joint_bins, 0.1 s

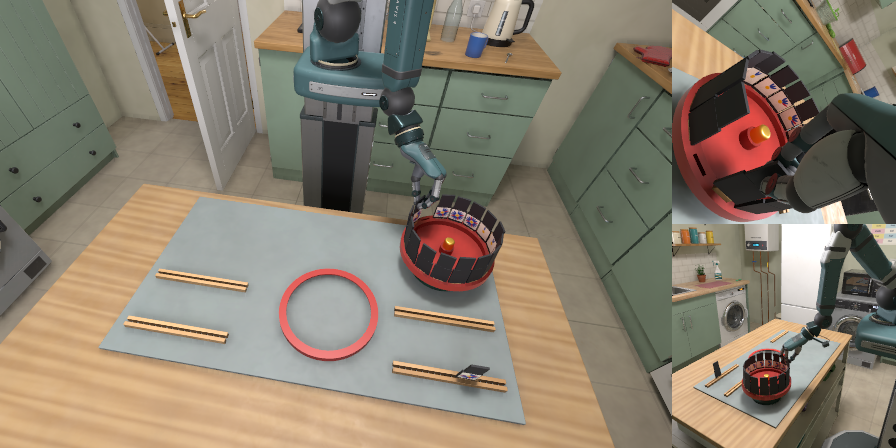R joints -38 35 142 -44 -18, 397 264 966, 27 -3 -96, 61 78 15, 0, tips 16 38 124, 21 52 126, 4 54 125. Torso joints 764. Base. Camera 1002 129 1479, -69 -7 -72, -15 99 5

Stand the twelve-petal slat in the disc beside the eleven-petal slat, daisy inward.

128 129 128 127 128 0 128 128 128 128 128 128 128 128 128 128 128 128 128
